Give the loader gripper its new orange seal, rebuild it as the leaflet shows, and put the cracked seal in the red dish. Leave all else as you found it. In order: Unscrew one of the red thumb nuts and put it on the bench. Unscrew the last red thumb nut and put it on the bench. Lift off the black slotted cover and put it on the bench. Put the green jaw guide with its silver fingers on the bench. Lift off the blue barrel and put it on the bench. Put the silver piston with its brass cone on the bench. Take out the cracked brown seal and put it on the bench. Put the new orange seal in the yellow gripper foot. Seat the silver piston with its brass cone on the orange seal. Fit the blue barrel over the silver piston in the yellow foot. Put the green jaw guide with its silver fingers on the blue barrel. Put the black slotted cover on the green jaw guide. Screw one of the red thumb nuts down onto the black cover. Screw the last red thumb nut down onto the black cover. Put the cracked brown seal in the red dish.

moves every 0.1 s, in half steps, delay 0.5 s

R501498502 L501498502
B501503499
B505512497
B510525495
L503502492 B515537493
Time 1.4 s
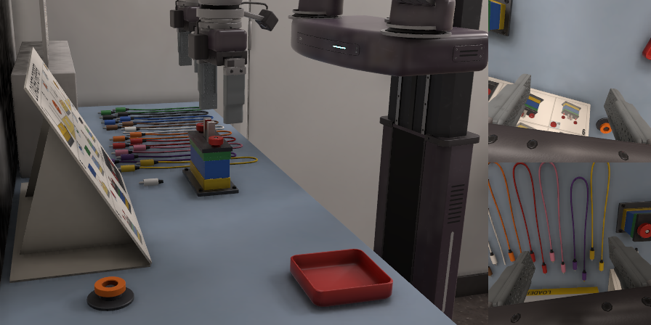C517 R472553600500600500541500409094e504437620 L491555493500600500540500408094e532449522

B519545491
B522552489
B524556488
B524557488
B523556488
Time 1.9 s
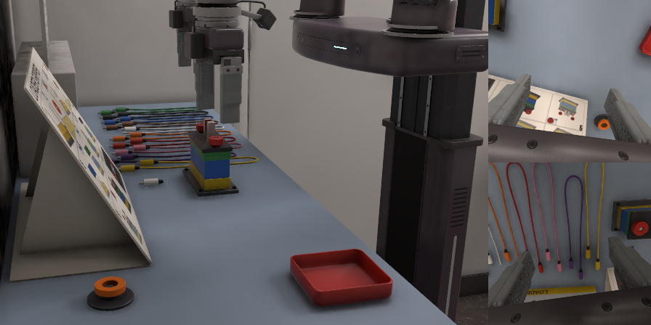C517 R472553594500600499540499408094e504437615 L489555488500600500538500408094e531449517

B521551490
B518544491
B514535493
B510523495
B505511498
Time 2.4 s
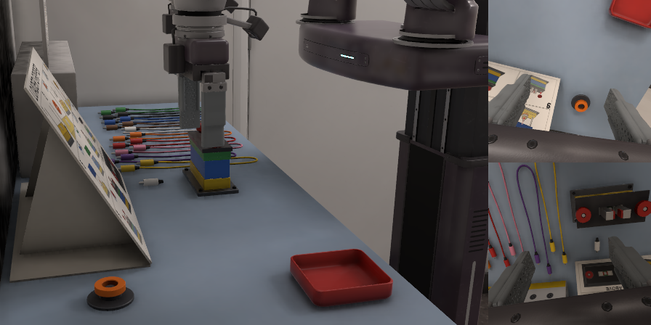C517 R472553566500600500536500407094e505437587 L485556458500600500535500406094e528449488

hold
hold
hold
hold
hold
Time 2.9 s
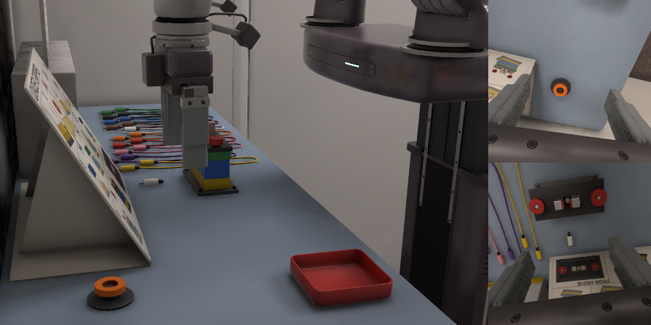C517 R471553547500600500534500406094e505437566 L481556439500600501532501405094e525449467

hold
hold
hold
R505498522 L503498523500512500500
R510498545 L505502545500528500495
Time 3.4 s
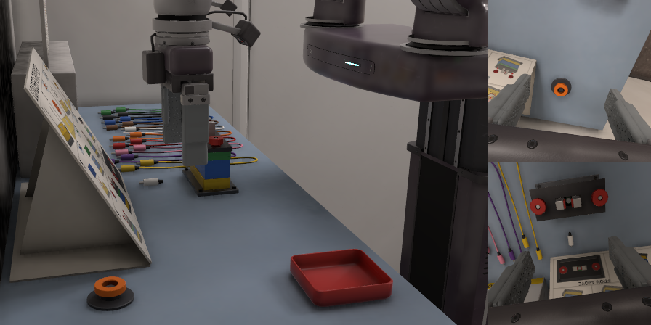C517 R471553548500600500534500406094e505437565 L481555440500600500532500405094e525449466

R515498571 L509504572500544500500
R519498592 L509504595500556500497
R520500602 L510504605500562500500
R521500604 L511506607500562500497
R518498603 L510506605503564501500
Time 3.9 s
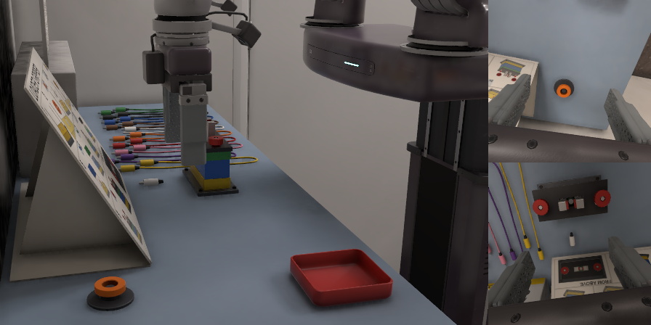C517 R472553551500600500534500406094e505437566 L481556443500600500526500403094e525449467

R513498602 L511506603503564501497
R513498602 L511506603502564499500
R515498603 L510506605502564499496
R521498604 L510506605502564499500
R525498604 L510506605503564501497
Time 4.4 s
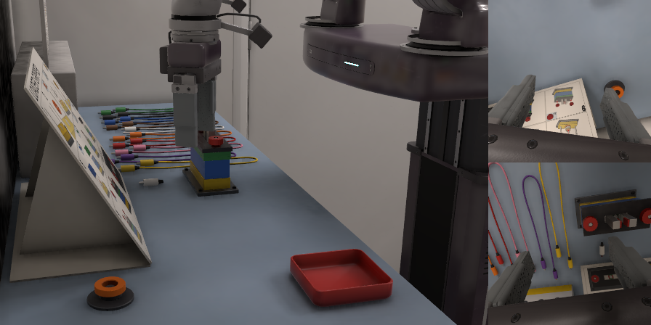C517 R476553576500600499534499406094e507434579 L483557469500600499473499404083e524445480

R528498601 L512506604503564501500
R528498592 L511506603502564499497
R523498574 L509506604502564499500
R517498550 L508506602503562501497
R510498524 L511506598503562501500
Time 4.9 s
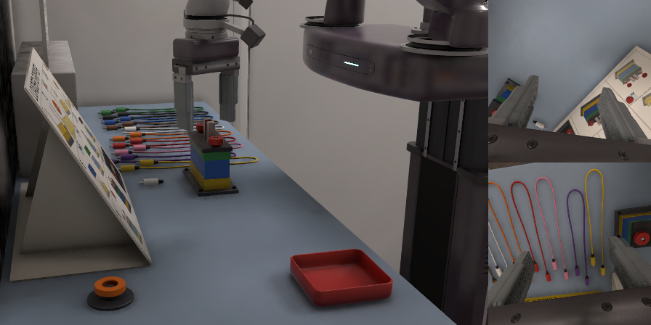C517 R479553603500600499534499406094e509433594 L485559497500600500423500436073e524443495

L510506592503558501500
L508514566502542499500
R502498499 L503518537502524499500
L501512515503510501500
L502504504
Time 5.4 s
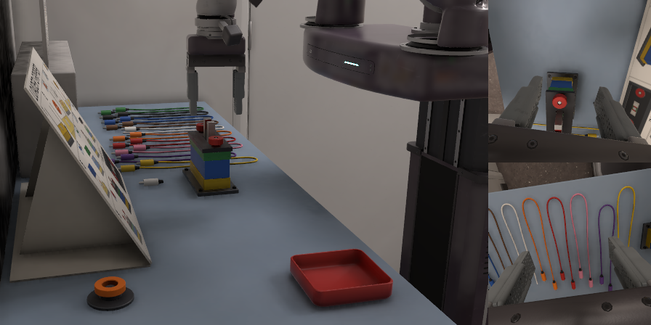C517 R484553623500600499534499406094e512434606 L488561526500600499400500491067e524445512

hold
hold
hold
hold
R504498498 L504498498
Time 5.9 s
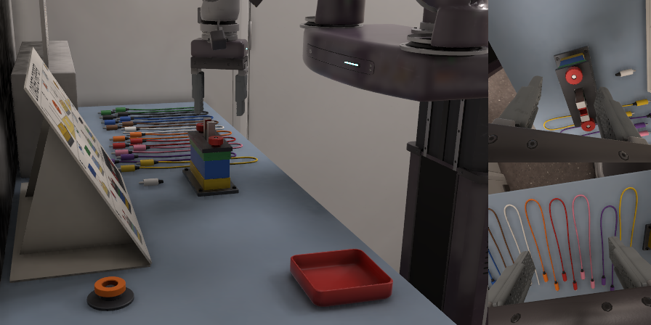C517 R484553624500600500534500406094e513434606 L488565538500600500402500518067e524449521

R504496498 L505496497
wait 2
R504498498
hold
L499510498500500500483
L496528500
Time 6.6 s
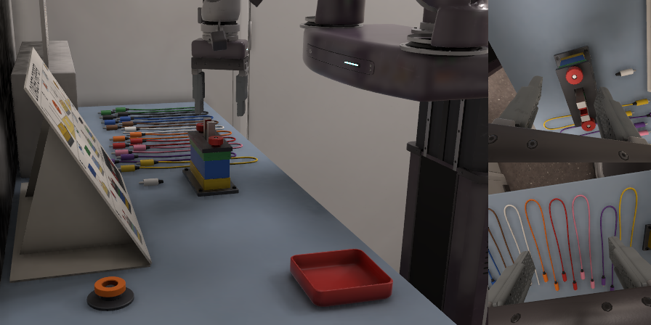C517 R485553623500600500534500406094e513434606 L489565538500600500402500518067e524449521

L491544500500498500482
L491552500
L496546500
L498530501
L502514499
L504506498
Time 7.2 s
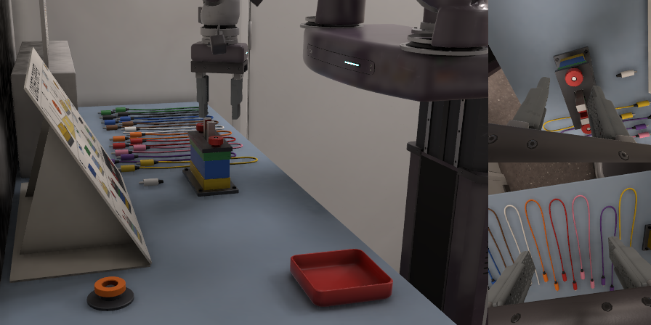C517 R485553623500600500534500406094e513434606 L488568538500600500402500518050e522451522

hold
L502500499
L502500499500500500482
hold
hold
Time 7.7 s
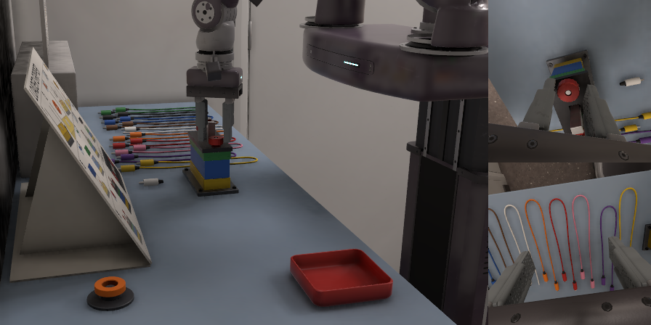C517 R485553623500600500534500406094e513434606 L487578538500600500401500517037e517459524

hold
hold
hold
L502496499499458503490
L502496499499416503500
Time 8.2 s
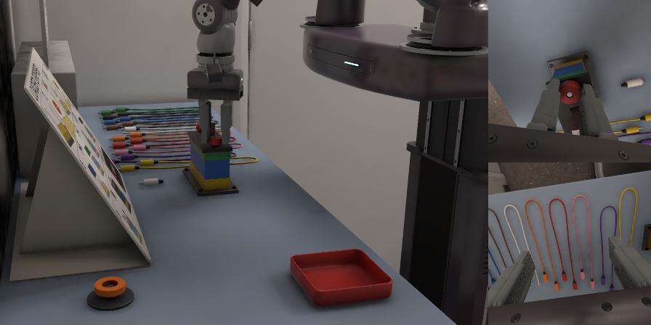C517 R485553623500600500534500406094e513434606 L487579538501600500401501517027e517459524

L502498499500400500500
L502498499500398500500
L502498499500398500500
L502498499500398500500
L502498499500400500500
L502498499498400501500
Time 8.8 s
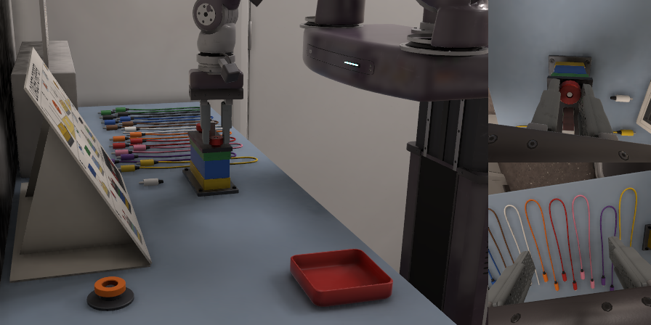C517 R485553623500600500534500406094e513434606 L487578538500600500403500477026e517459524

L503498501498400501500
L503498501498400501500
L503498501498398501500
L503498501498398501500
L503498501498400501500
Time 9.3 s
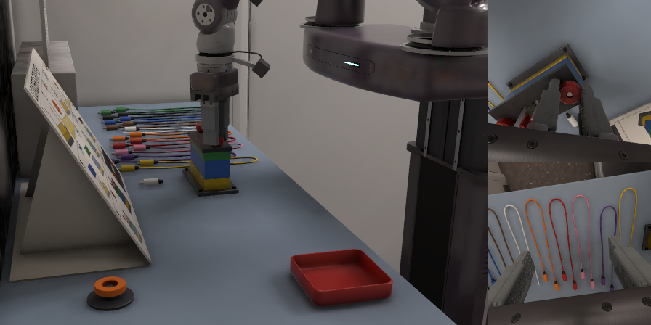C517 R485553623500600500534500406094e513434606 L487578538501600500463500407026e517460524

L503498501500398500500
L503498501500400500500
L503498501500400500500
L503498501500400500500
L501498502498398501500
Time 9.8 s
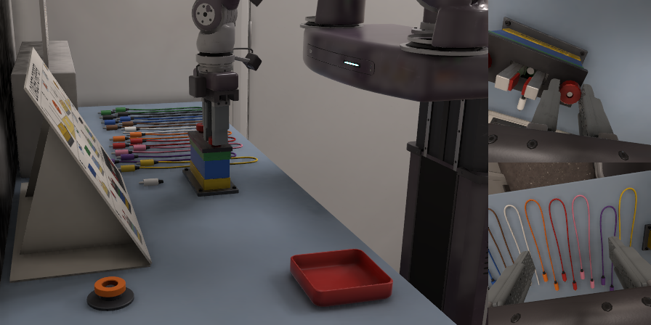C517 R485553623500600500534500406094e513434606 L487578538501600500554500416026e517460524

L501498502498398501500
L501498502501400502500
L501498502501400502500
L501498502501406502500
L501498502501440502500
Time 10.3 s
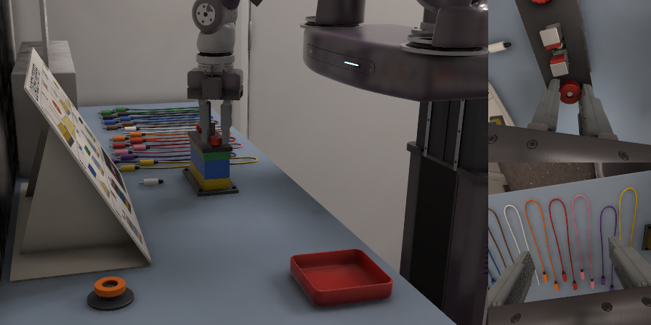C517 R485553623500600500534500406094e513434606 L487578538501600500600499496026e518460524

hold
L501498502499498503500
hold
hold
L502498499500500500500
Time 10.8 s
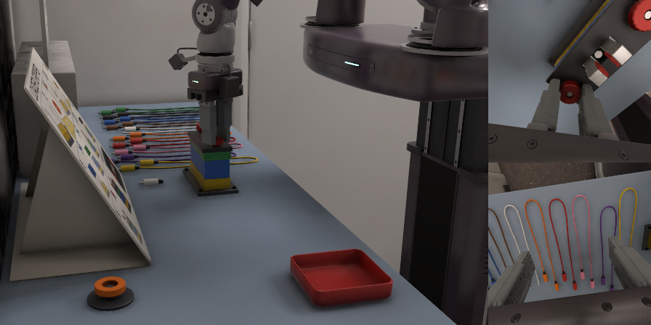C517 R485553623500600500534500406094e513434606 L487578538501600500566499575026e518460524

hold
hold
hold
L502498499500500500500
hold
hold
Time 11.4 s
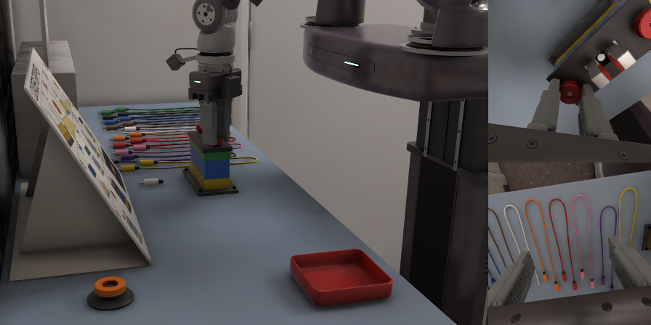C517 R485553623500600500534500406094e513434606 L487578538501600500563500578026e518460524

hold
L502498499500500500510
L502498499500500500506
hold
L504500498501530502500
L504500498501576502500
L504498498500604500500
L504498498500608500500
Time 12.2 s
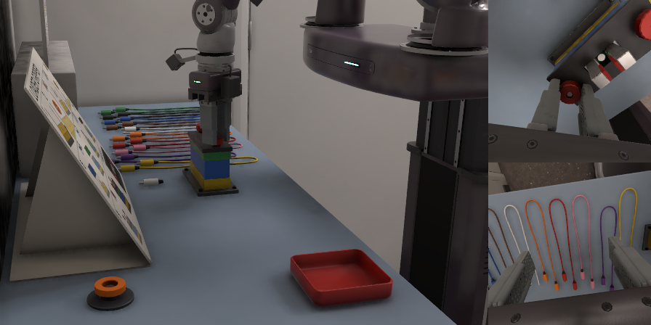C517 R485553623500600500534500406094e513434606 L487578538501600500562499578032e518460524

L501498497500610500500
L501498497500608500500
L501500497502610499500
L502500499502610499500
L502498499500610500500
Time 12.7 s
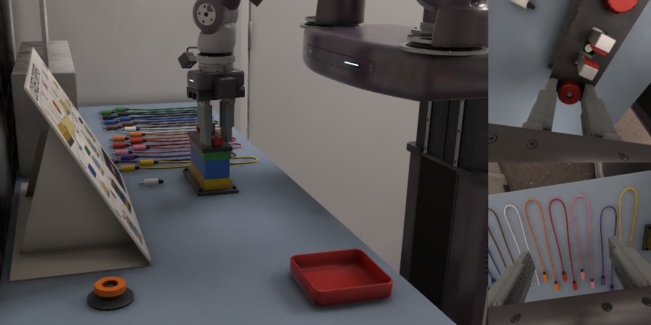C517 R485553623500600500534500406094e513434606 L487578538500600500591500541032e518459524

L502498499500608500500
L502498499500608500500
L502498499500610500500
L502498499500610500500
L502498499500610500500
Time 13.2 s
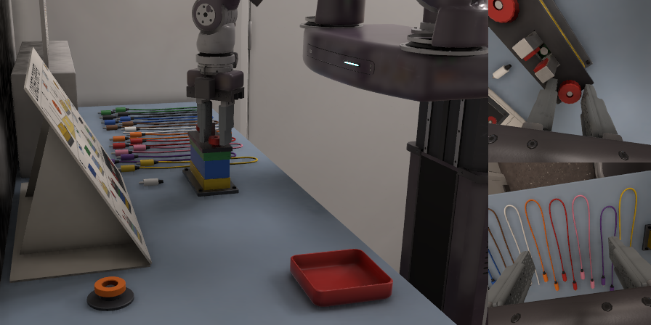C517 R485553623500600500534500406094e513434606 L487579538500600500582500443032e518460523

L503498501500608500500
L503498501500608500500
L502498499500608500500
L504498498500612500500
L504500498500612500500
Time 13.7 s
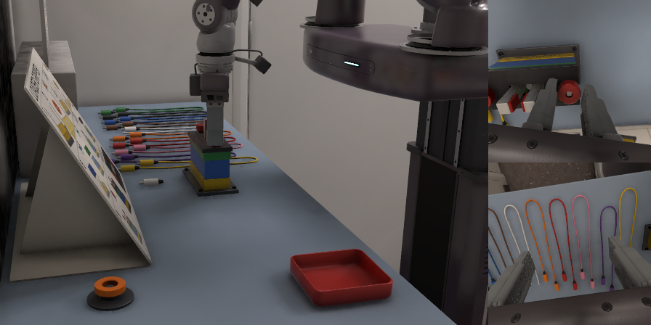C517 R485553623500600500534500406094e513434606 L487578538500600500492500400032e518460524

L504500498500610500500
L502498499500608500500
L503498501500610500500
L504498500500610500500
L504498498500610500500
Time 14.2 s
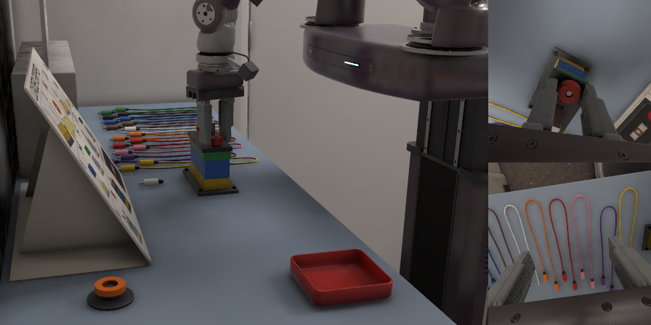C517 R485553623500600500534500406094e513434606 L487578538500600500410500455032e518460524

L503498496500610500500
L506500499500612500500
L506500499500610500500
L504498498500610500500
L501498497500580500500
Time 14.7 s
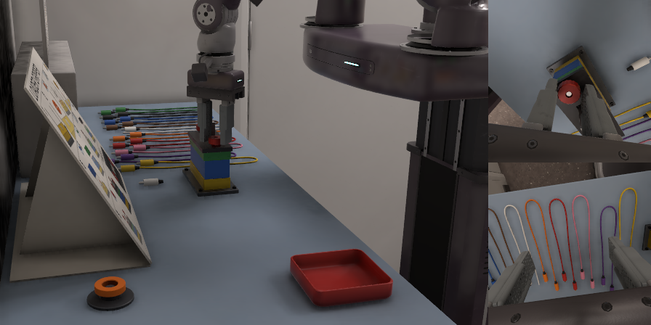C517 R485553623500600500534500406094e513434606 L487578538500600500416500554032e518460524

L501498497500536500500
hold
L502498499501500502491
hold
L502498499500498500500
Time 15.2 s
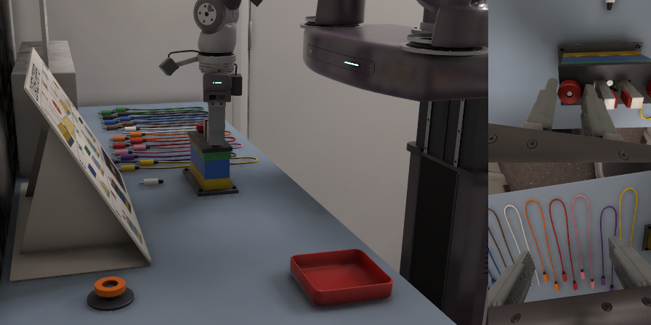C517 R485553623500600500534500406094e513434606 L487578538500600500504500600032e518460524

L502498499500470500500
L502498499500426500496
L502498499500398500500
L502498499501392502500
L502498499501390502500
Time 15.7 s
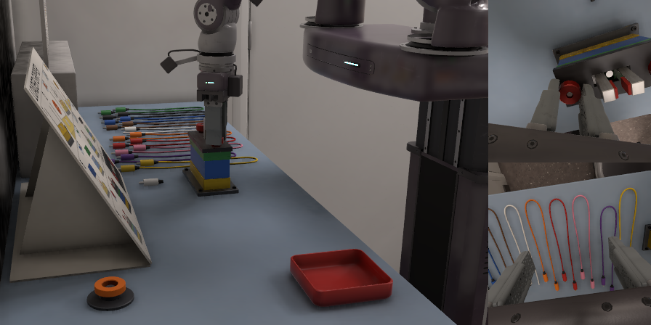C517 R485553623500600500534500406094e513434606 L487578538500600500520500598027e518460524

L502498499500390500500
L502498499500390500500
L502498499500390500500
L502498499500392500500
L502498499500390500500
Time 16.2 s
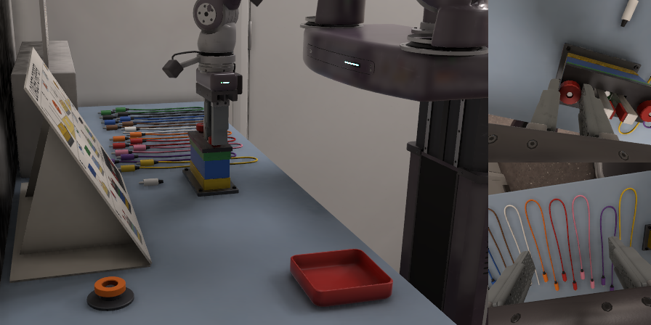C517 R485553623500600500534500406094e513434606 L487578538500600500455500589027e518460524

L501498497500390500500
L501498497500392500500
L501498497500390500500
L501498497498390501500
L501498497498390501500
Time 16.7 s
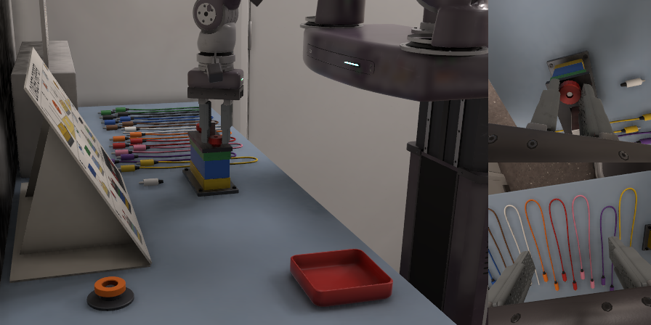C517 R485553623500600500534500406094e513434606 L487578538500600500400500507027e518460524

L501498497500390500500
L501498497501390502500
L501498497499390503500
L501498497500388500500
Re500500500 L503498496500390500500e495496503
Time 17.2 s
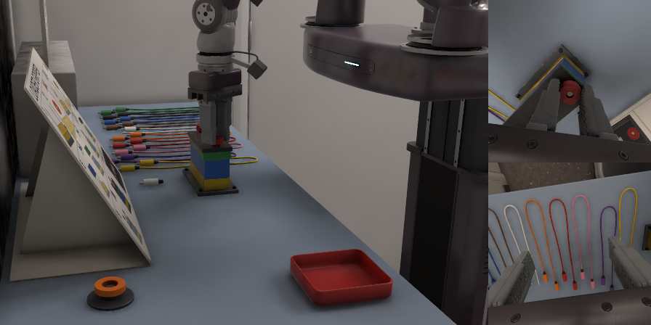C517 R485553623500600500534500406094e513434606 L487578538500600500443500418027e518460523

L503498496498390501500
L503498496498392501500
L504498498500392500500
L504498498500392500500
L504498498500388500500
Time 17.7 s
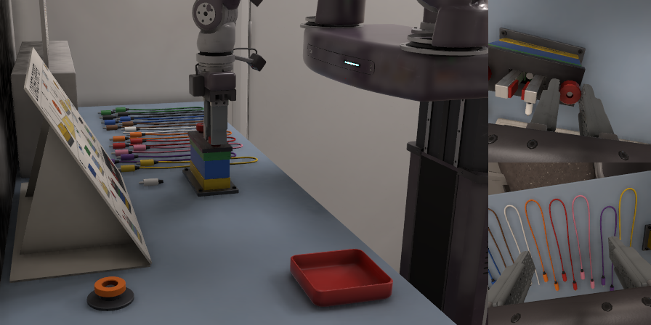C517 R485553623500600500534500406094e513434606 L487578538501600500542500409027e518460523

L504498498498388501500
L504498498498390501500
L504498498500392500500
L504498498501420502500
L502498499498464501500
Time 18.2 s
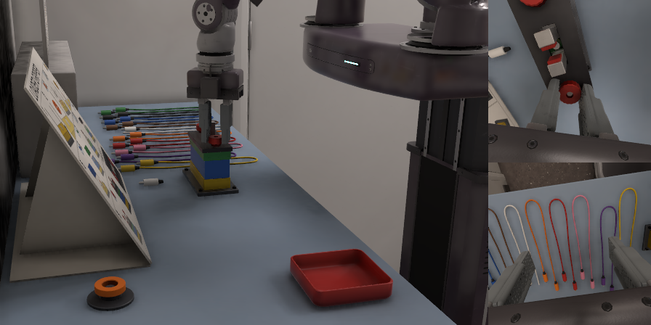C517 R485553623500600500534500406094e513434606 L487578538501600500599500489027e518459523

L502498499498492501500
hold
L502498499500500500510
L502498499500500500505
hold
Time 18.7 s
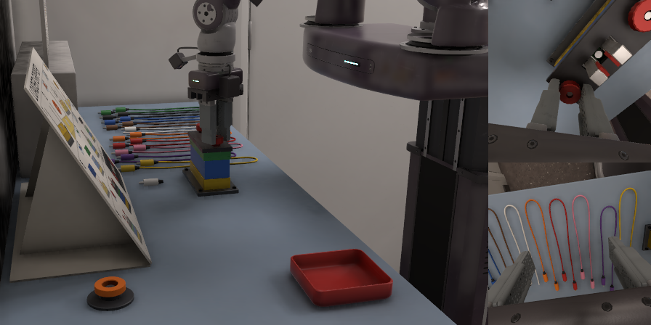C517 R485553623500600500534500406094e513434606 L487578538500600501566500575027e518459523

hold
hold
L504498498500530500500
L503498496500574500500
L501498497500600500500
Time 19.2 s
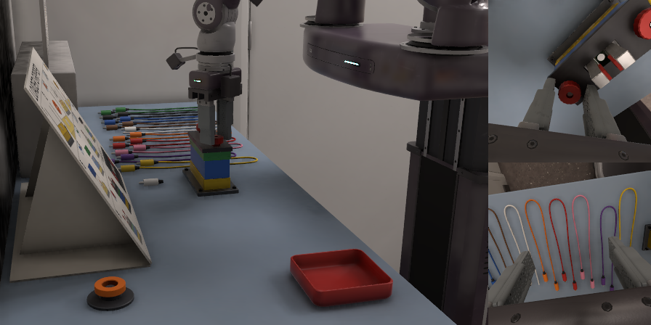C517 R485553623500600500534500406094e513434606 L487578538500600500563500578032e518459524

L502498499502608499500
L502500499502610499500
L502500499500610500500
L502498499500610500500
L502498499500608500500
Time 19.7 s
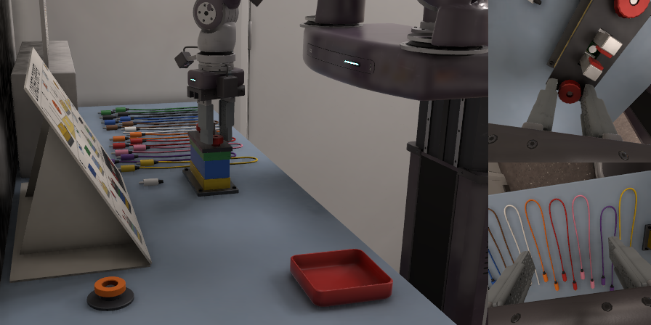C517 R485553623500600500534500406094e513434606 L487578538500600500586500551032e518459524

L502498499502610499500
L502498499502610499500
L502498499500608500500
L502498499500610500500
L502498499500610500500
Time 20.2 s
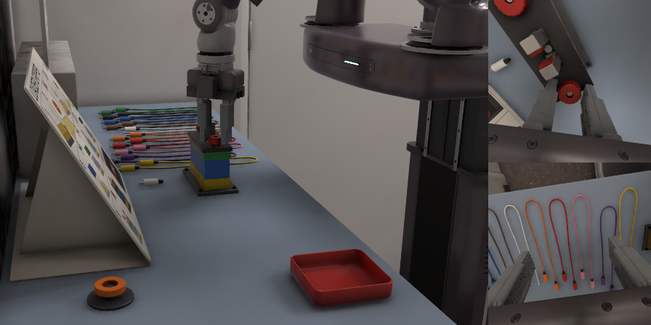C517 R485553623500600500534500406094e513434606 L487578538500600500588500452032e518460523

L502498499500610500500
L502498499500610500500
L502498499500610500500
L502498499500610500500
L503498501500608500500
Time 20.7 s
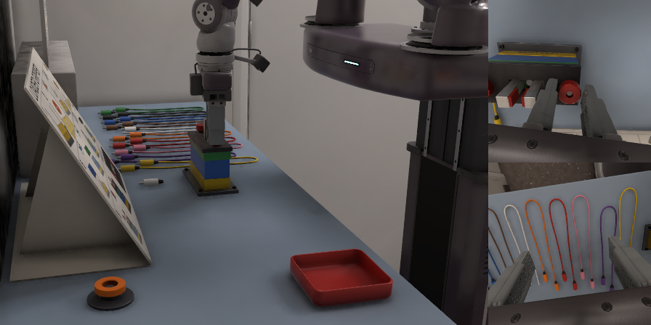C517 R485553623500600500534500406094e513434606 L487578538500600500503500400032e518460523

L504498500500610500500
L504498498500610500500
L504500498500610500500
L504500498500608500500
L504498498500608500500
